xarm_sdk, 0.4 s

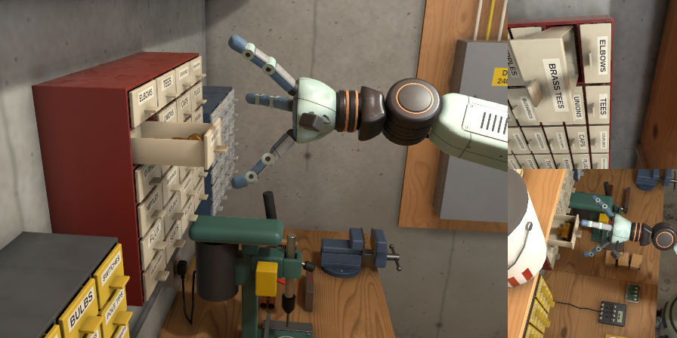R 530 -59 1631, 100 -1 -2, 1 -54 84, 142, tips 0 -109 127, 95 55 129, -95 55 129. Camera 429 626 1782, 9 -94 -33, -99 -10 1
arm.set_servo_cartesian([530.4, -59.1, 1630.7, 91.2, -32.9, 88.7])
arm.set_gripper_position(850)
arm.move_thumb(0.0, -109.0, 127.3)
arm.move_index(95.3, 55.1, 128.9)
arm.move_middle(-95.3, 55.3, 128.6)

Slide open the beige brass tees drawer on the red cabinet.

arm.set_servo_cartesian([540.1, -59.1, 1648.7, 87.0, -0.5, 89.4])
arm.move_thumb(0.0, -109.1, 127.2)
arm.move_index(95.6, 55.4, 129.0)
arm.move_middle(-95.8, 55.4, 128.2)
